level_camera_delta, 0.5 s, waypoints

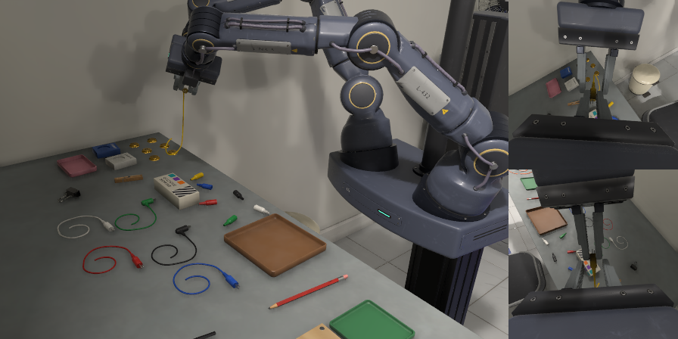R -161 298 1101, -12 71 -69, -95 -28 -13, 34. L -155 289 1075, -29 67 68, 95 29 12, 11. Camera 553, 1 42 91, 100 -2 0

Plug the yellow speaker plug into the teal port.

R499503498500500500466 L500500500500500500489
